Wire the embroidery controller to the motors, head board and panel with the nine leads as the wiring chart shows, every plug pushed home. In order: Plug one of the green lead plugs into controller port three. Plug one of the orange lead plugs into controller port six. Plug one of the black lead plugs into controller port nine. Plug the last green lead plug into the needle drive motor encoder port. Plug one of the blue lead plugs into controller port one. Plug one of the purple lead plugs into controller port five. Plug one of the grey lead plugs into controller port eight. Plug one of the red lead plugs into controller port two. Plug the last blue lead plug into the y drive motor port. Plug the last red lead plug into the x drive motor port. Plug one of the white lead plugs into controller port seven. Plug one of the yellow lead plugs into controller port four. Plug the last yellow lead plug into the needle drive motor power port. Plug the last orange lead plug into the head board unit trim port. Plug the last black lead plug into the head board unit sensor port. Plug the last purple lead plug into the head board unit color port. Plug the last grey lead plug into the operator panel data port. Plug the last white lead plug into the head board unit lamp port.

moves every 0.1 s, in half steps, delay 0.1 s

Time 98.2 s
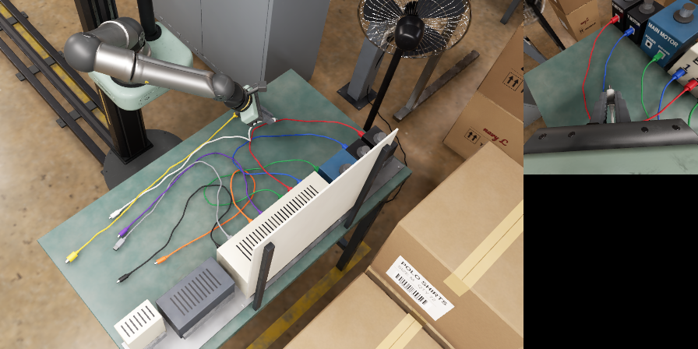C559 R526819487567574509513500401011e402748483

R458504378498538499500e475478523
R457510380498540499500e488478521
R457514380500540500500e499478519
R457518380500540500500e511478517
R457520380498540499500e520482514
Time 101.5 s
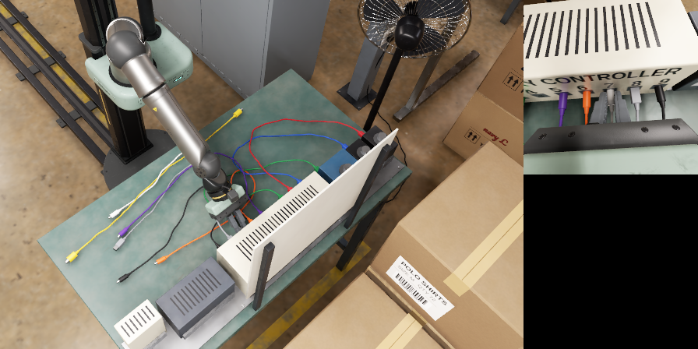C559 R508842405546574451427500432011e428748486

R506502496
R503502499497500497510
hold
R503502499
hold
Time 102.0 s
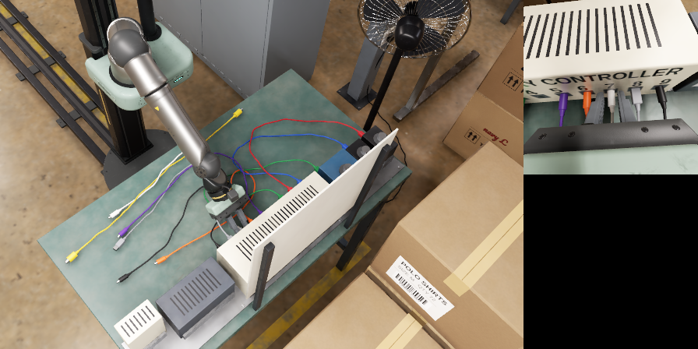C559 R509843405547573450427500432021e430747487

R497496503
R490478509
R481462516500502500500
R465458519502516501500
R446462512502530501505
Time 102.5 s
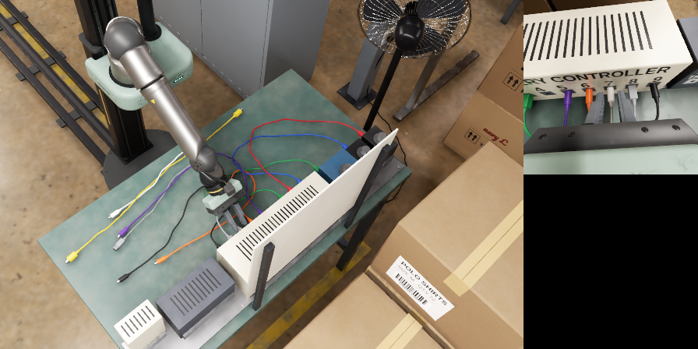C559 R504836408544573448423500436021e428740493

R417470499500538500500
R388480486500544500500
R375486479500544500500
R374490477499542502500
R372492476501540503500
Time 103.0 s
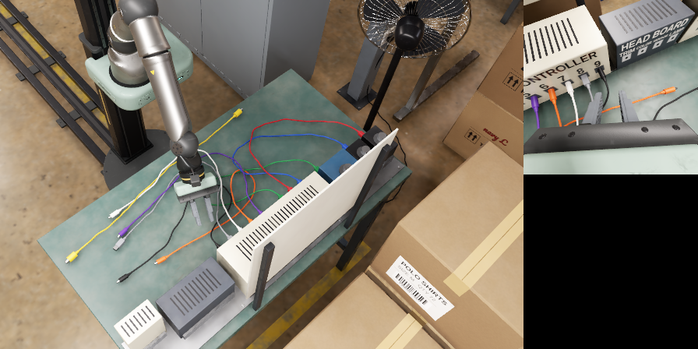C559 R478831405524573436406501466026e435731506

R374494477502540501500
R372496478502542501500
R375500479499540502500e501502498
R375504480499540502500e498506489
R374506479502540501500e498510482
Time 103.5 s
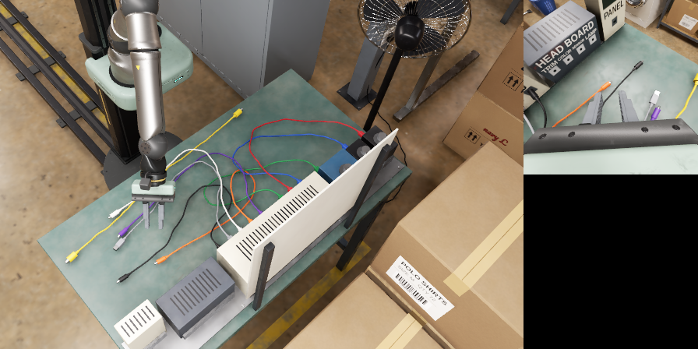C559 R443830400498574432400500504026e436729509

R376506478500540500500e496514477
R375510479500540500500e491518471
R375512479500540500500e489522466
R378512478502540501500e487524461
R389520478502540501500e489532455
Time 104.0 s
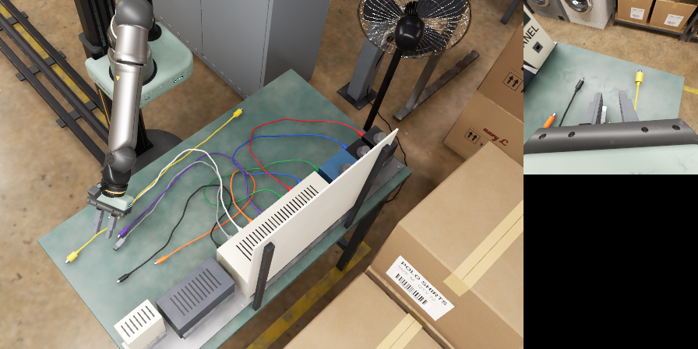C559 R404832393470574440411500545026e432735500

R407528481500538500500e494538453
R438536483499532502500e505542457
R466538488499524502500e514542462
R486526493500514500500e512526479
Re507510494
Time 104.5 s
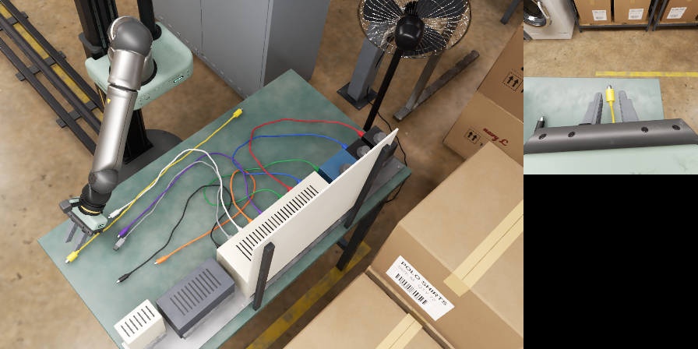C559 R389841389455575450426500567026e433744490

hold
hold
R497522490500494500500
R493540485500490500500
R492546486500492500500
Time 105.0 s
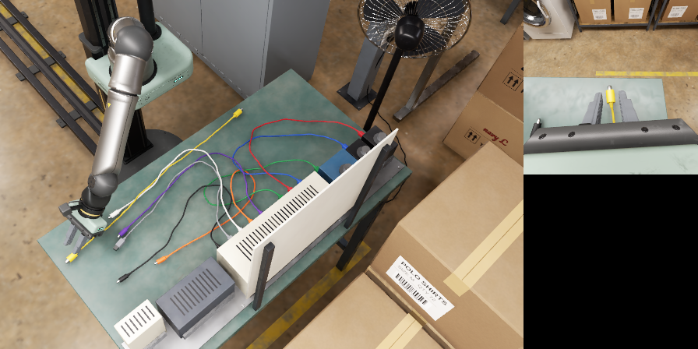C559 R389844388457575449424500565026e433746489

R498538493
R501528498
R500518500
hold
R500502500
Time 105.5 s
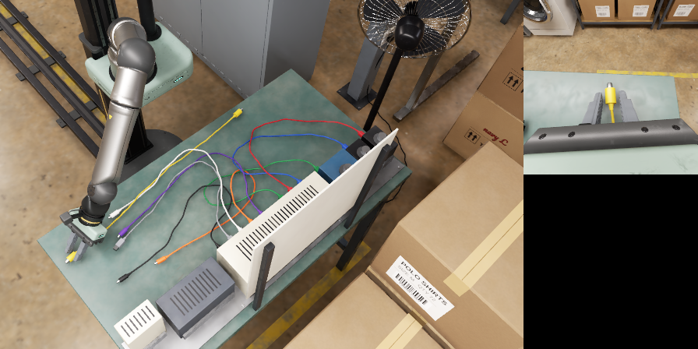C559 R388852387458574448422500563026e434752484

R500500500500500500474
hold
hold
hold
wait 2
R500486500
